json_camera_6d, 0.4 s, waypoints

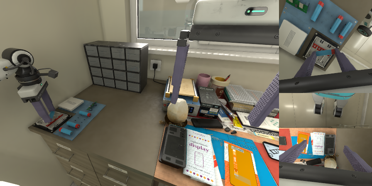R 141 26 227, 0 85 53, -89 -25 39, 128. L -415 98 530, -1 84 54, 36 51 -78, 64. Base. Camera 429, 0 -84 -53
{"right": {"position": [0.141, 0.026, 0.227], "rotation": [-0.459, 0.475, -0.751, -0.888, -0.246, 0.388], "gripper": 0.128}, "left": {"position": [-0.415, 0.098, 0.530], "rotation": [0.933, -0.183, 0.309, 0.359, 0.509, -0.782], "gripper": 0.064}, "base": [0.000, 0.000, 0.000]}

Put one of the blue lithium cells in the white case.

{"right": {"position": [0.141, 0.025, 0.226], "rotation": [-0.459, 0.475, -0.751, -0.888, -0.246, 0.388], "gripper": 0.128}, "left": {"position": [-0.453, 0.105, 0.527], "rotation": [0.448, -0.476, 0.757, 0.893, 0.270, -0.359], "gripper": 0.059}, "base": [0.000, 0.000, 0.000]}
